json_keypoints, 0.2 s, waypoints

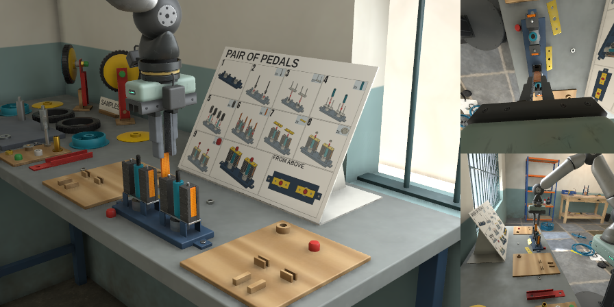R 487 -234 906, 0 0 -100, 100 0 0, 15. Camera -54 -1015 1196, 63 71 -30, 75 -67 -1
{"arm": {"points": [486.6, -234.4, 1025.7, 469.5, -234.3, 905.7, 504.6, -234.3, 905.8]}}

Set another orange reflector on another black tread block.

{"arm": {"points": [486.6, -234.5, 1012.7, 477.0, -234.3, 892.7, 497.1, -234.3, 892.8]}}
